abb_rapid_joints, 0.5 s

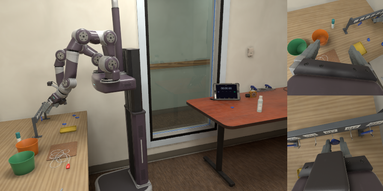R joints 19 52 43 80 -13 -32 1, 509 -310 154, 59 -7 -81, -11 -99 0, 31. L joints 13 -3 75 93 118 38 14, 441 156 319, 58 -41 -70, -61 -79 -4, 94. Torso joints 872. Base. Camera 322 1496 710, -33 -90 -27, -93 36 -5
T_ROB_R: MoveAbsJ [18.6,52.3,43.3,80.4,-13.5,-32.4,1.2], vmax, fine, tool0;
T_ROB_R: g_MoveTo 31.0;
T_ROB_L: MoveAbsJ [13.3,-2.6,75.1,93.0,118.0,37.5,14.4], vmax, fine, tool0;
T_ROB_L: g_MoveTo 94.0;
Set_torso [872.3];
Set_base [0.0,0.0,0.0];

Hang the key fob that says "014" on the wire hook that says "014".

T_ROB_R: MoveAbsJ [17.5,46.8,39.7,85.3,-16.3,-17.1,5.2], vmax, fine, tool0;
T_ROB_R: g_MoveTo 27.4;
T_ROB_L: MoveAbsJ [13.4,-2.7,75.1,93.1,117.9,37.6,14.3], vmax, fine, tool0;
Set_base [0.1,-0.2,0.0];
